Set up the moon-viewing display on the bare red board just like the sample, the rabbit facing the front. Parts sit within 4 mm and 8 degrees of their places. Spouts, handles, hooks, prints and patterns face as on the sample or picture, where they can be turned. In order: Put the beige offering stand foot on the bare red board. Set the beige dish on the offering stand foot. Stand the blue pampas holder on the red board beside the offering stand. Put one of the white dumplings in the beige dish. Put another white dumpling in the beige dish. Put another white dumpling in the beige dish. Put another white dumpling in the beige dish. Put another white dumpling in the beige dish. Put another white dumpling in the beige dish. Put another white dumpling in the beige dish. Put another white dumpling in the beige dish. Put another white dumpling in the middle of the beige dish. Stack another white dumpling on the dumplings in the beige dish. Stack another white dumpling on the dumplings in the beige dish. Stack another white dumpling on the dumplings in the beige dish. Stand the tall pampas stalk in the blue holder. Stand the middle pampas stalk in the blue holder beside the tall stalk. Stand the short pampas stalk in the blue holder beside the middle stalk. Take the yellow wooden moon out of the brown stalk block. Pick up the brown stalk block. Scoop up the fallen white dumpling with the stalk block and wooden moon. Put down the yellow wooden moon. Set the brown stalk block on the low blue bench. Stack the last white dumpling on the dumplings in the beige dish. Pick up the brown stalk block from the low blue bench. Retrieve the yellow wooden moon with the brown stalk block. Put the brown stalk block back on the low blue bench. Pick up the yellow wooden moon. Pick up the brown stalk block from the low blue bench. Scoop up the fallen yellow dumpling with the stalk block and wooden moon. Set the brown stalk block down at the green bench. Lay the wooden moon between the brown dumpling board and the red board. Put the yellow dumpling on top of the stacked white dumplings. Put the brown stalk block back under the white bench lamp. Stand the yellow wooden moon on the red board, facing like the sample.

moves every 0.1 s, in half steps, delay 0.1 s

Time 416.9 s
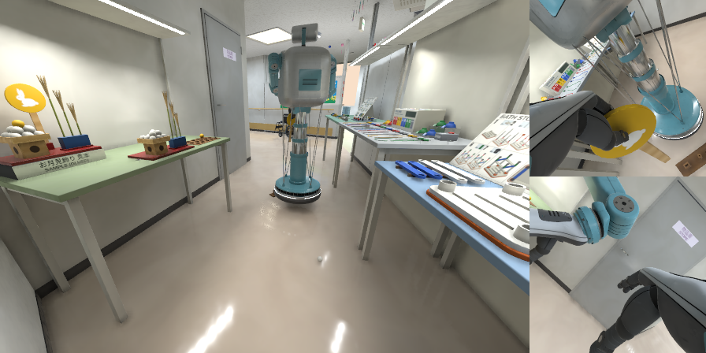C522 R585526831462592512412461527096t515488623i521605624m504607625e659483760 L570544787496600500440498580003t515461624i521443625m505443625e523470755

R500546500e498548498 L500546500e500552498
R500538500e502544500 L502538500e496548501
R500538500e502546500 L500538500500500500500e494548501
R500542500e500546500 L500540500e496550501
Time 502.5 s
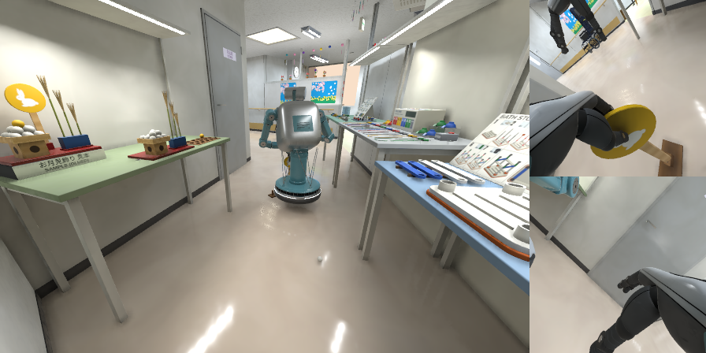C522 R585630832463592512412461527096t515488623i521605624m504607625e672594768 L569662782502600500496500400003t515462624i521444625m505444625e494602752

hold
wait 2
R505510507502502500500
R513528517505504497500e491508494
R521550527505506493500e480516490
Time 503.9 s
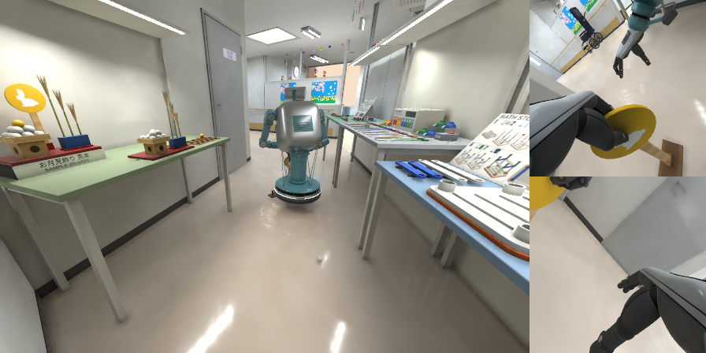C522 R605680831487598517408481535096t515488623i521605624m504607625e655604759 L569662782502600500496500400003t515462624i521444625m505444625e494602752

R519630377485492483500e450514465
R507608373484490487500e455510469
R498584379486490489500e460506474
R494562397487492493500e469504480
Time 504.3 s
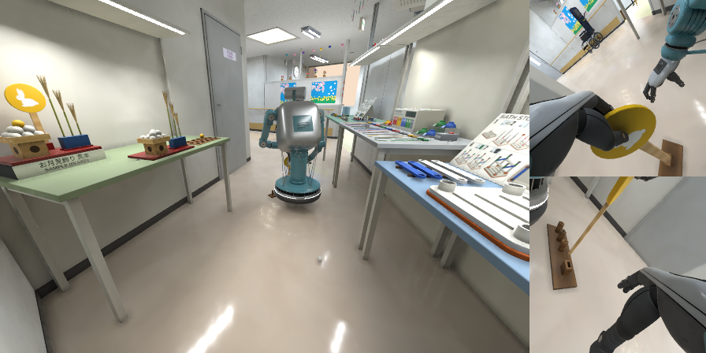C522 R609706805497600506405495531096t515488623i521605624m504607625e644607752 L569662781502600500496500400003t515462624i521444625m505444625e494602752

R493540425491494496500e478502485
R494520460495496497500
R498506487
hold
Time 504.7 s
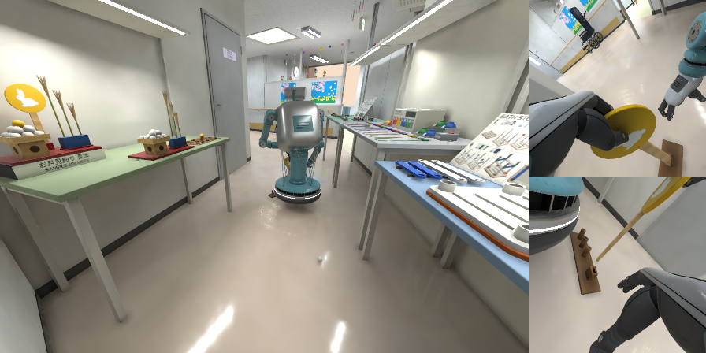C522 R608713792500600500404500527096t515488623i521605624m504607625e640608748 L569662782502600500496500400003t515462624i521444625m505444625e494602752

R500500500
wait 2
B498503497
B494512488
B490524476
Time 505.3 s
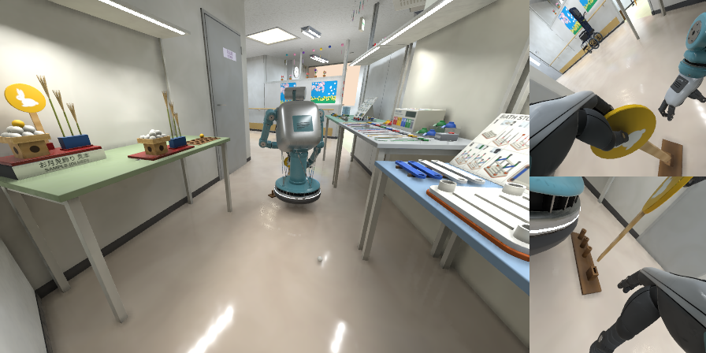C522 R608714791500600500404500528096t515488623i521605624m504607625e639608747 L569662781502600500495500400003t515462624i521444625m505444625e494602752

B485535465
B481544456
B479551449
B478556445
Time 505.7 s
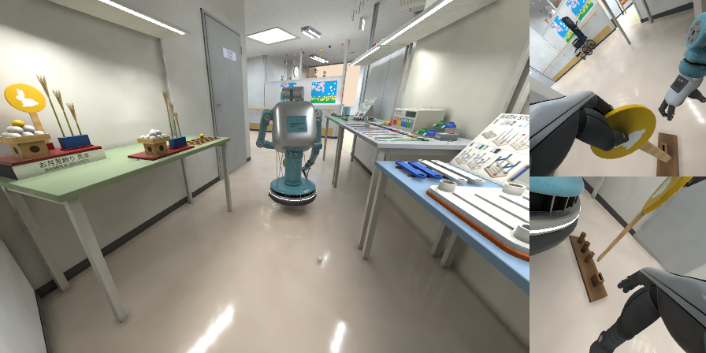C522 R603713778500600500408500539096t515488623i521605624m504607625e631608733 L563662772501600500483500401003t515462624i521444625m505444625e487602752

B477558442
B477558443
B478554446
B480548451
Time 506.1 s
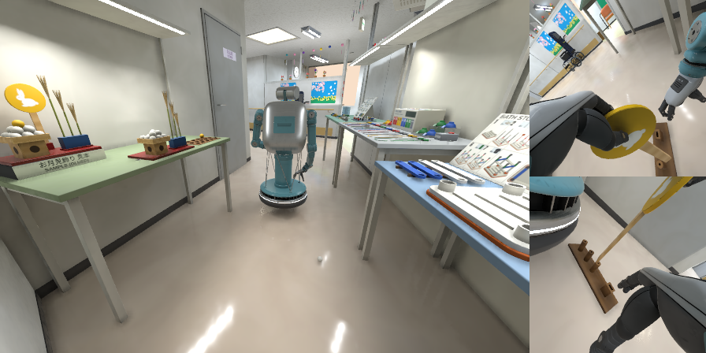C522 R594713759500600500416500554096t515488623i521605624m504607625e614608711 L553662761501600500467500406003t515462624i521444625m505444625e475602754

B483540459
B487531469
B492520480
B497509491
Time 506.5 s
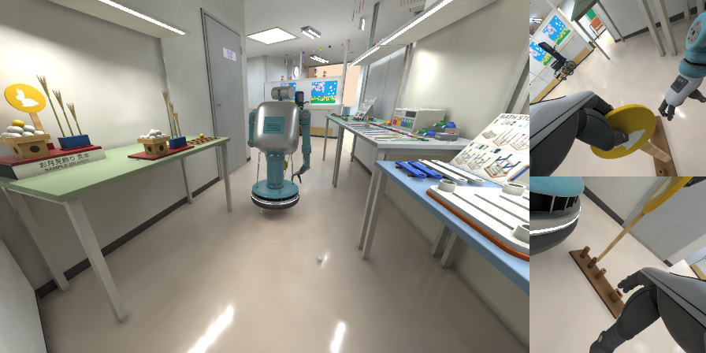C522 R586713748500600500423500564096t515488623i521605624m504607625e598608696 L546662754502600499456500410003t515462624i521444625m505444625e466602757

B499505492
B500511482
B500522467
B499532453
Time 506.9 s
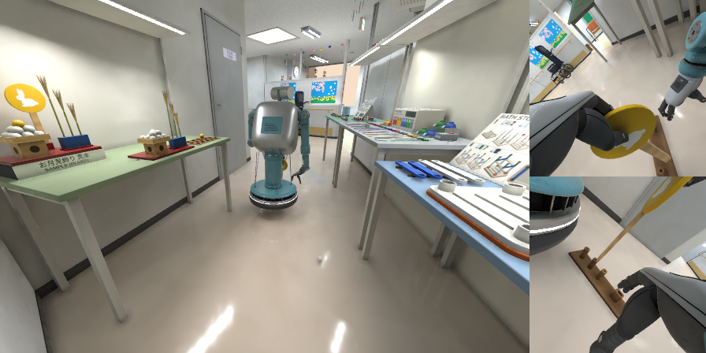C522 R585713746500600500426500567096t515488623i521605624m504607625e595608693 L545662754501600499452500412003t515462624i521444625m505444625e465602759

B499540442
R500500500 B500545435
Lt502480492 B501548430
B501549428
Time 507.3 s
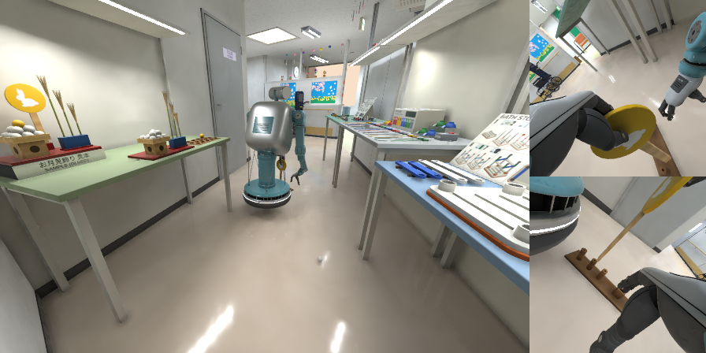C522 R580713738500600500439500579096t515488623i521605624m504607625e582608685 L543662753501600499437500423003t515462624i521444625m505444625e465602772

B500547430
B500544435
B500539442
B500532453
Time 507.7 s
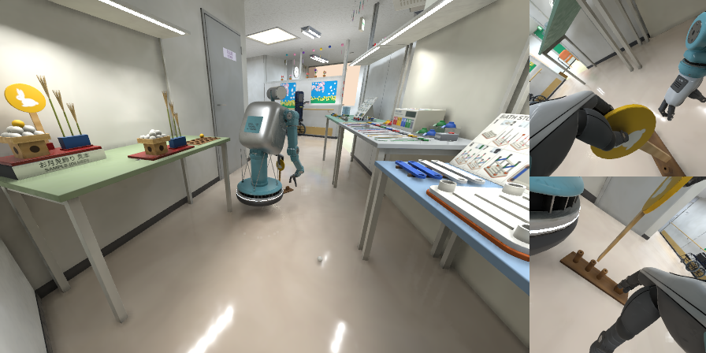C522 R574713730500600500457500590096t515488623i521605624m504607625e564608678 L541662753501600499422500437003t515462624i521444625m505444625e469602788

B500523465
B500513479
hold
hold
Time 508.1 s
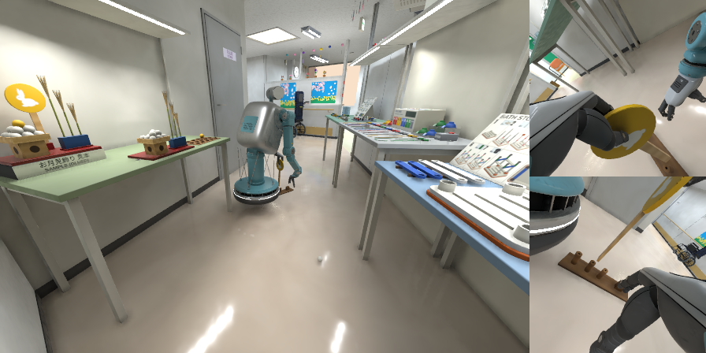C522 R571714727500600500466500594096t515488623i521605624m504607625e554608676 L540662753501600499416500445003t515462624i521444625m505444625e472602796

B500500500
hold
hold
B500501499
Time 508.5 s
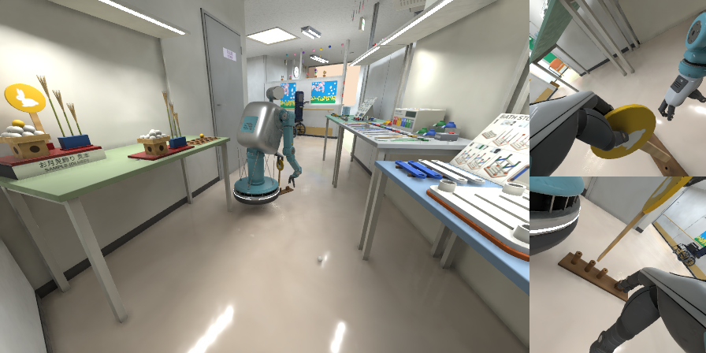C522 R571714727500600500466500594096t515488623i521605624m504607625e554608676 L540662753501600499417500445003t515462624i521444625m505444625e472602796

B500507492
B501520477
B503534460
B505546447
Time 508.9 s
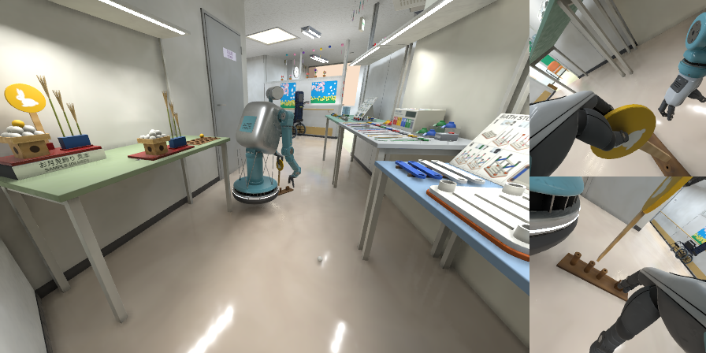C522 R569714727500600500470500595096t515488623i521605624m504607625e551608676 L539662754501600499414500449003t515462624i521444625m505444625e473602799

B505553438
B506556435
B506554437
B505547444
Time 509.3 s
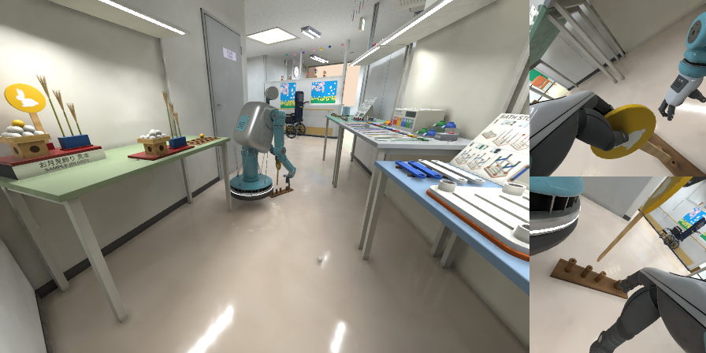C522 R559713728500600500488500599096t515488623i521605624m504607625e534608681 L535662760501600499406500466003t515462624i521444625m505444625e478602815

B503537456
B502524471
B501510487
B500505492
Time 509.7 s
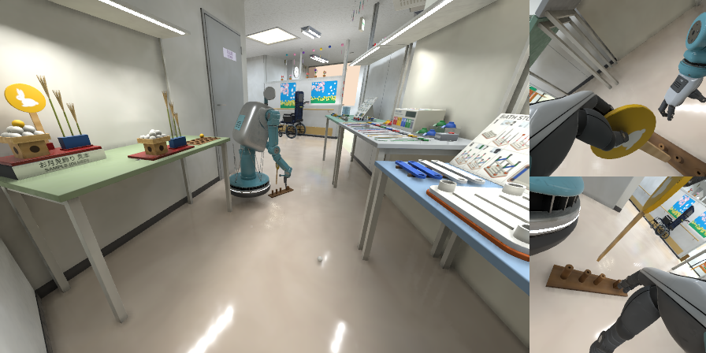C522 R554713729500600500500500600096t515488623i521605624m504607625e521608686 L533662764500600498403500477003t515462624i521444625m505444625e485602827

B500510483
B501521467
B502530454
B502537443
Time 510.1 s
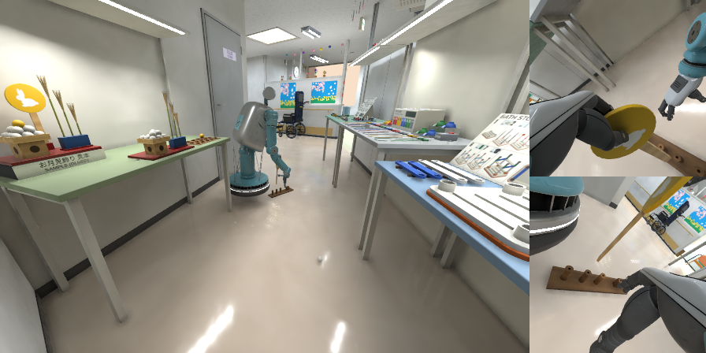C522 R551714727500600500507500600096t515488623i521605624m504607625e516608687 L534662763500600498401500484003t515462624i521444625m505444625e488602830

B503543435
B504547430
B504548427
B504547427
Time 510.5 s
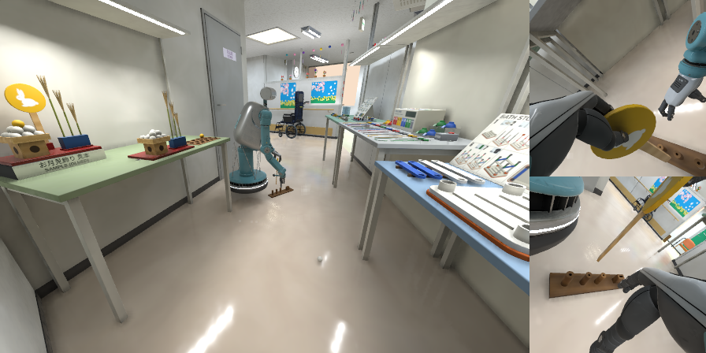C522 R543713726500600500527500596096t515488623i521605624m504607625e501608693 L533662765500600498400500504003t515462624i521444625m505444625e501602838

B503545430
B503542435
B503536443
B502530454
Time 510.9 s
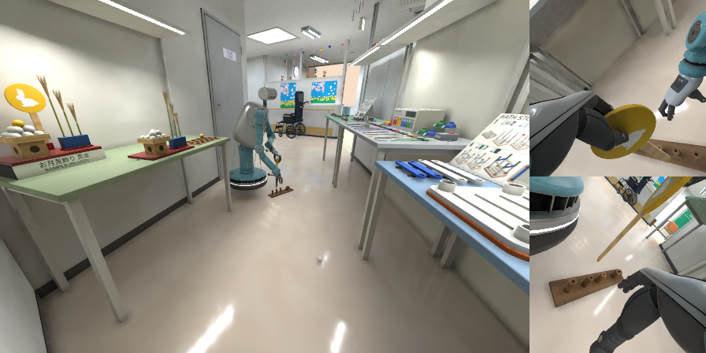C522 R534713726500600500547500588096t515488623i521605624m504607625e486608702 L532662766500600498403500525003t515462624i521444625m505444625e517602845

B501522466
B501513479
B501505491
B502506493
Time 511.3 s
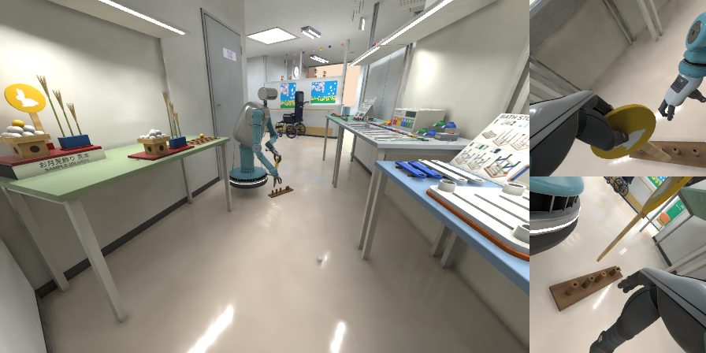C522 R531714726500600500555500584096t515488623i521605624m504607625e480608709 L533662766499600498406500534003t515462624i521444625m505444625e526602846

B504514485
B508525473
B512535463
B515544454
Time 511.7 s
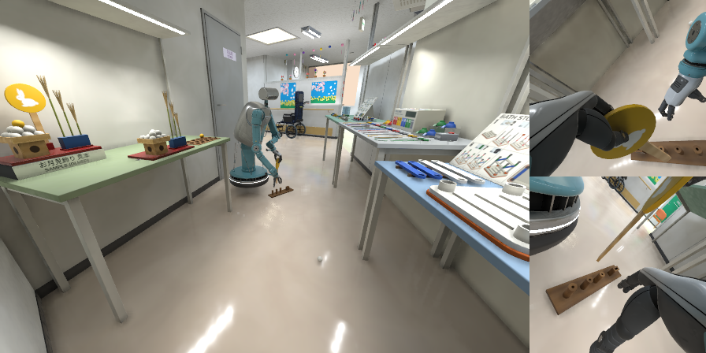C522 R531714728500600500560500580096t515488623i521605624m504607625e479608713 L535662768499600499408500540003t515462624i521444625m505444625e532602848

B518551446
B520556440
B522559435
B523561433
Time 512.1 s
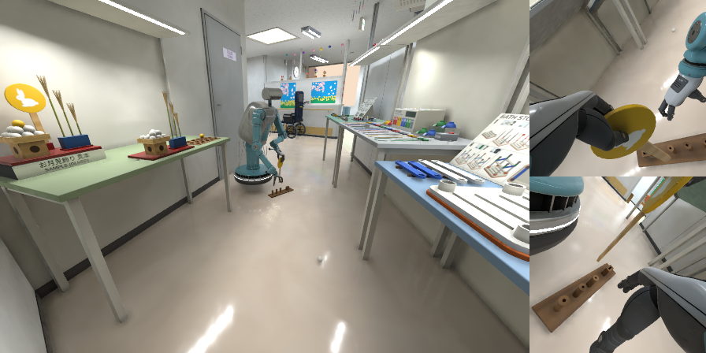C522 R533714736500600500572500569096t515488623i521605624m504607625e479608728 L544662775499600499416500555003t515462624i521444625m505444625e553602853

B523562432
B523561433
B522558435
B521555440
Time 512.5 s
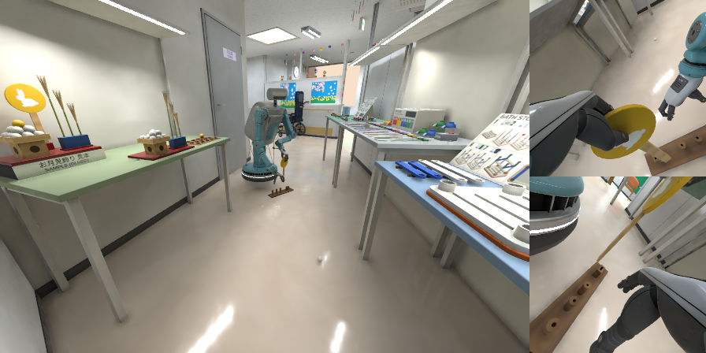C522 R536713744500600500585500553096t515488623i521605624m504607625e482608747 L555662779499600499429500571003t515462624i521444625m505444625e580602855

B518549446
B515542454
B512534462
B509526472
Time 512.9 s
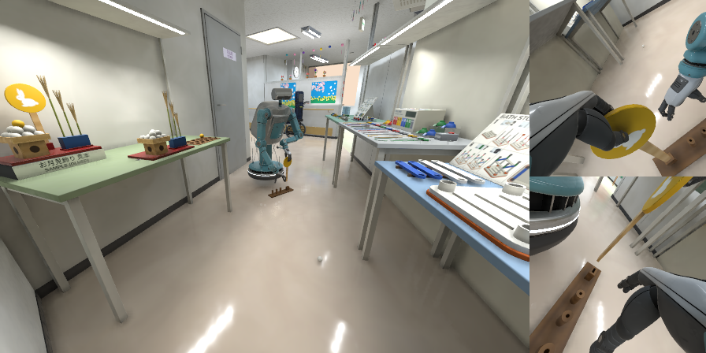C522 R540714749500600500592500539096t515488623i521605624m504607625e488608762 L564662781499600499441500581003t515462624i521444625m505444625e603602851

B505516483
B502506493
hold
hold
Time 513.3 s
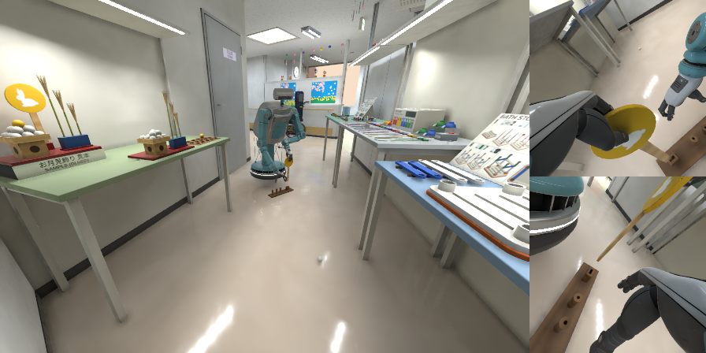C522 R541714750500600500594500534096t515488623i521605624m504607625e490608767 L567662781499600499445500584003t515462624i521444625m505444625e610602849

hold
hold
hold
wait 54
L500512502498500500500
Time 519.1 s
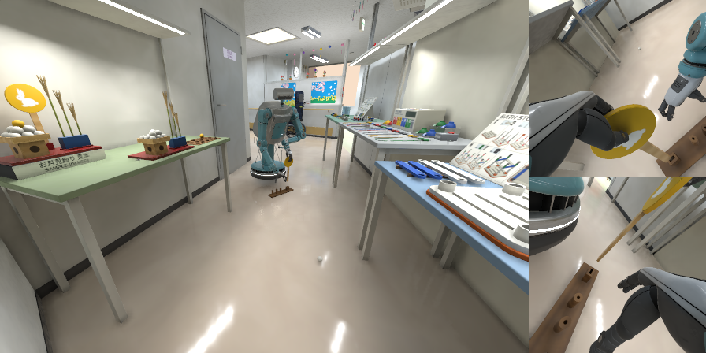C522 R541714750500600500594500534096t515488623i521605624m504607625e490608767 L567662781499600499445500584003t515462624i521444625m505444625e610602849

L498524502
L497538504496498499500
L497544504494498499500
L497546505496498499500
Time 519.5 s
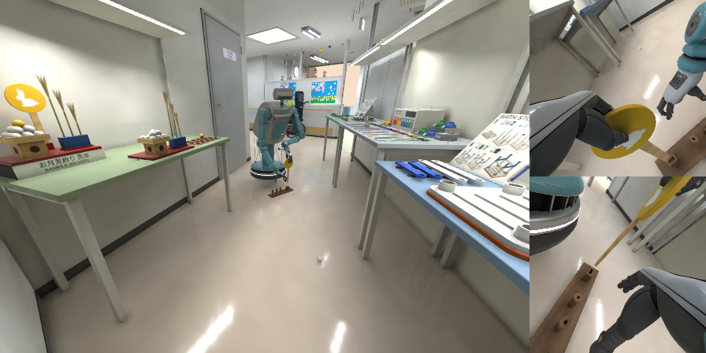C522 R541714750500600500594500534096t515488623i521605624m504607625e490608767 L567668782499600497444502583003t515462624i521444625m505444625e608603850

L498540502496498499500e487504495
L498532500
L500522500
hold
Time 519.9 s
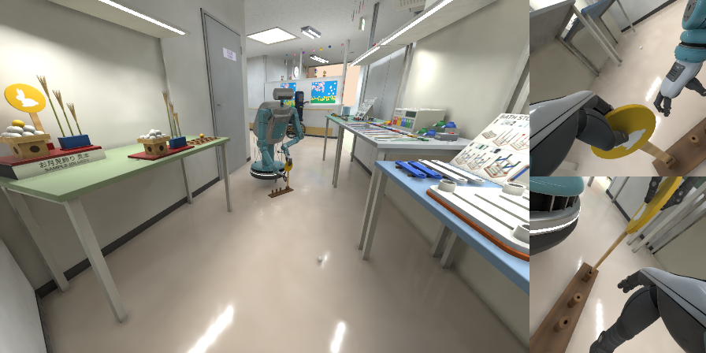C522 R541714750500600500594500534096t515488623i521605624m504607625e490608767 L566676782500600495444504582003t515462624i521444625m505444625e606604850

L500502500
hold
hold
hold
hold
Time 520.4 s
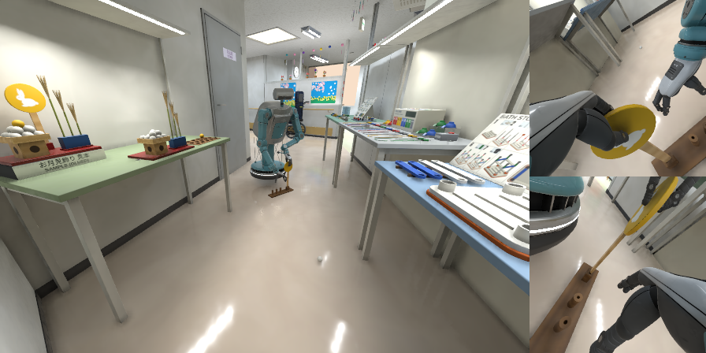C522 R541714750500600500594500534096t515488623i521605624m504607625e490608767 L566677782500600495444504582003t515462624i521444625m505444625e605604850

hold
hold
hold
hold
hold
hold
hold
hold
hold
hold
hold
hold
hold
L500500500
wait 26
L500502500
L502504500
hold
L502502500
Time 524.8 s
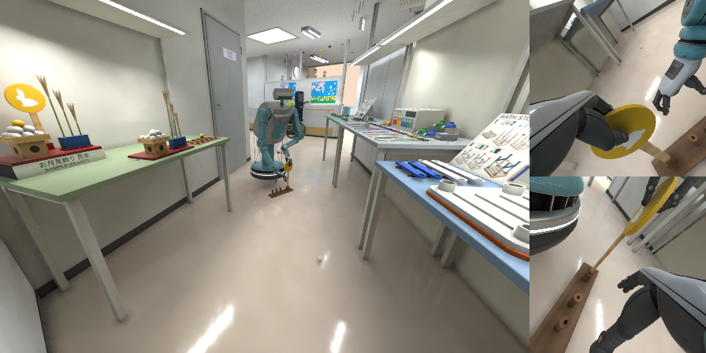C522 R541714750500600500594500534096t515488623i521605624m504607625e490608767 L566677782500600495444504582003t515462624i521444625m505444625e605604850

hold
L500502500
hold
hold
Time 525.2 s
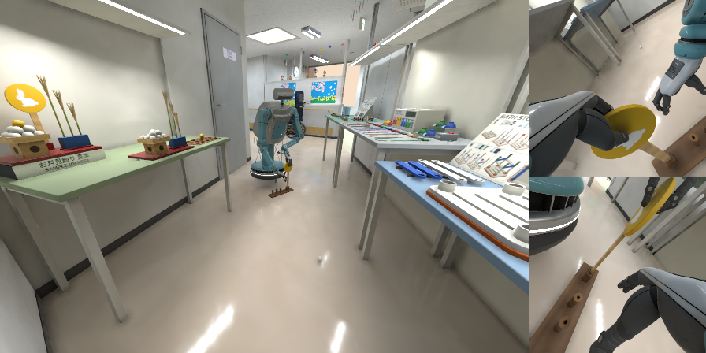C522 R541714750500600500594500534096t515488623i521605624m504607625e490608767 L567677782500600495444504582003t515462624i521444625m505444625e605604850

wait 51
L500502502
hold
L500504500
hold
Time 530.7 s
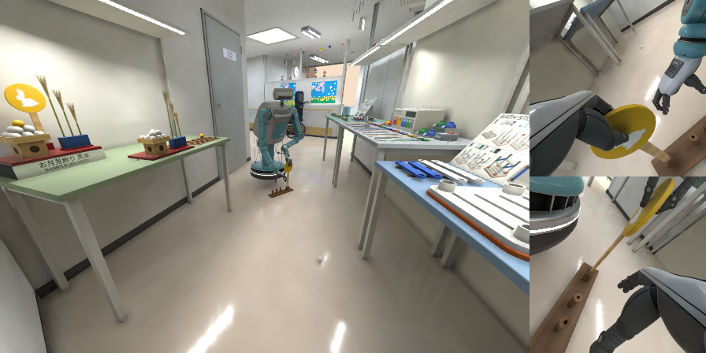C522 R541714750500600500594500534096t515488623i521605624m504607625e490608767 L567678782500600495444504582003t515462624i521444625m505444625e605604850

L500502500
hold
L500502500
hold
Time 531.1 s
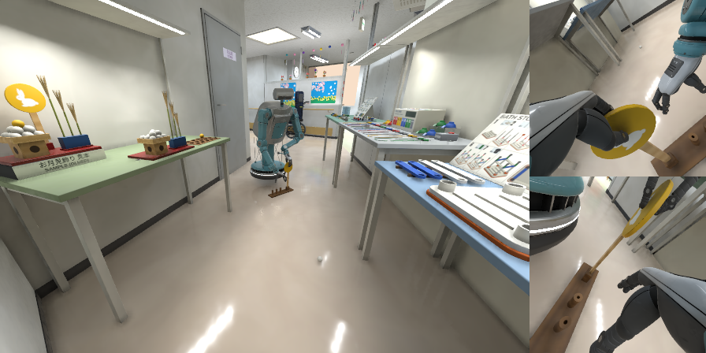C522 R541714750500600500594500534096t515488623i521605624m504607625e490608767 L567678782500600495444504582003t515462624i521444625m505444625e604604850

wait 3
L500500500
L500502500
L500504500
hold
L500502500
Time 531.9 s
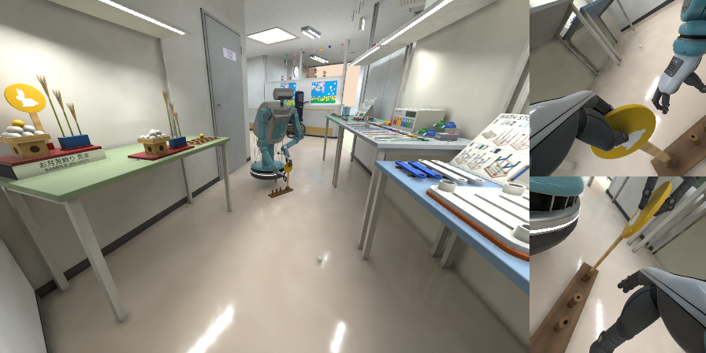C522 R541714750500600500594500534096t515488623i521605624m504607625e490608767 L567679782500600495444504582003t515462624i521444625m505444625e604604850

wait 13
Lm500508496
hold
hold
hold
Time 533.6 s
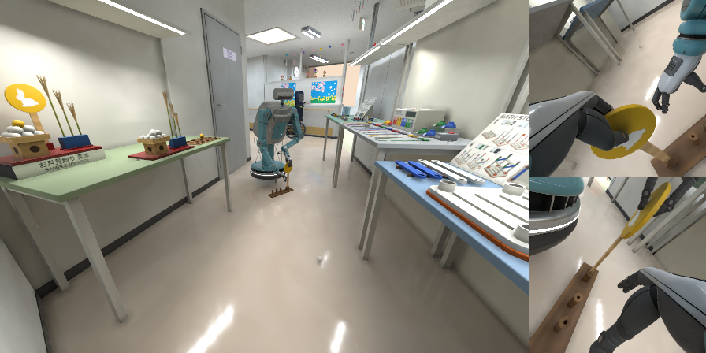C522 R541714750500600500594500534096t515488623i521605624m504607625e490608767 L567679782500600495444504582003t515462624i521444625m504444625e604604850

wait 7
Lt501481492
hold
hold
hold
hold
hold
L500506500
L500514500
L500520500
L500524500
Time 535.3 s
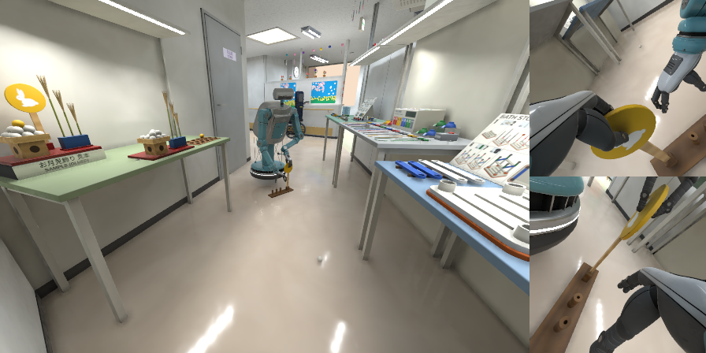C522 R541714750500600500594500534096t515488623i521605624m504607625e490608767 L567681782500600495444504582003t515462624i521444625m504444625e603604850

L500524500
L500522500
L500522500
L500522500e492502488
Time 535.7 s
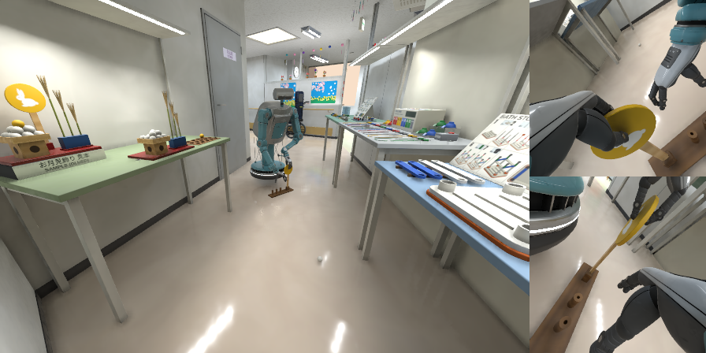C522 R541714750500600500594500534096t515488623i521605624m504607625e490608767 L567686782500600495444504582003t515462624i521444625m504444625e601605849

L500516500
L500510500
hold
L500504500
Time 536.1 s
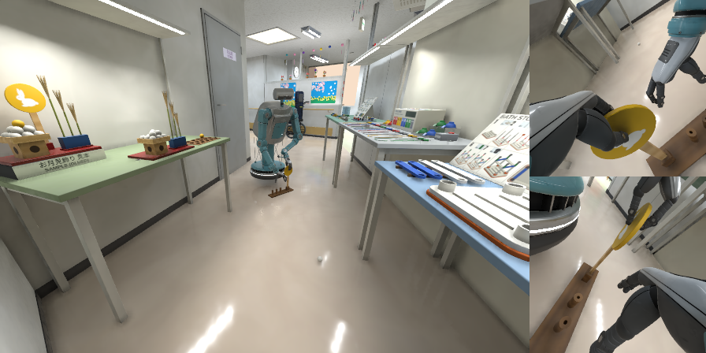C522 R541714750500600500594500534096t515488623i521605624m504607625e490608767 L567689782500600495444504582003t515462624i521444625m504444625e600605848

hold
hold
hold
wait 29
R500498502500498502500 L500504500
